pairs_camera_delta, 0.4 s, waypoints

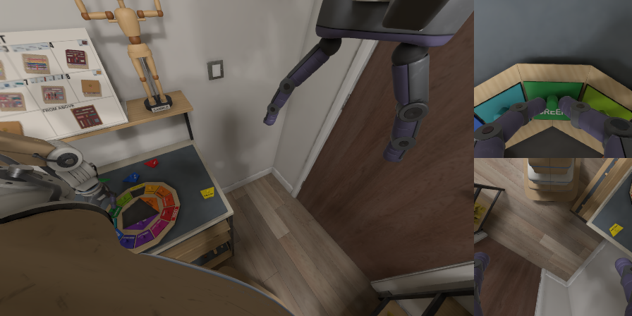R 112 -34 201, 0 70 72, -88 -35 33, 126, tips 0 -74 146, 0 74 147. L -509 209 640, -12 70 71, -4 -71 70, 12, tips 0 14 146, 0 -15 147. Base. Camera 651, 0 -69 -72

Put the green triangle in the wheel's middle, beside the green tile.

R: position x=+0 y=+0 z=+0 rotation rx=+0.1 ry=+0.0 rz=+0.0 | L: position x=-35 y=-46 z=-5 rotation rx=+4.2 ry=+6.3 rz=+10.7 grip=+20 thumb thumb_x=+0 thumb_y=+10 thumb_z=-1 index index_x=+0 index_y=-9 index_z=+0 | base forward=+0 left=+0 turn_left=+0.0
